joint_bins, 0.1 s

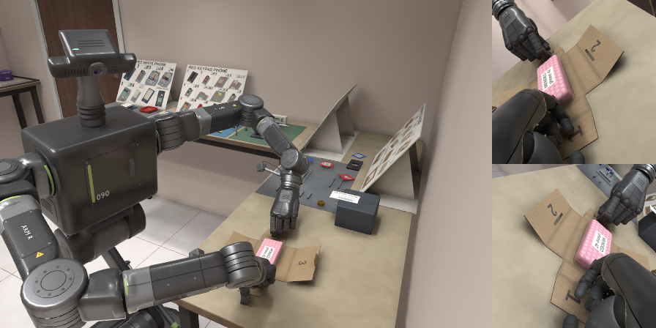R joints 84 13 -83 72 110 -64 -58, 484 78 -4, -3 6 -100, -31 95 7, 11, tips 18 28 106, 18 65 107, 6 43 74, -10 40 66, -21 39 59. L joints 110 81 -119 108 124 -48 -64, 406 315 -4, 2 -7 -100, -32 95 -7, 11, tips 17 -28 106, 18 -65 107, 6 -44 74, -10 -40 66, -21 -39 59. Torso joints 211. Base. Camera 859 -424 633, -56 71 -43, 79 62 0

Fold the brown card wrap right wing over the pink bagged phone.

128 127 128 128 128 128 128 29 128 128 128 128 128 128 128 128 128 128 128 128 128 128 128 128 127 128 128 128 128 129 32 128 128 128 128 128 128 128 128 128 128 128 128 128 128 128 128 128 128 128
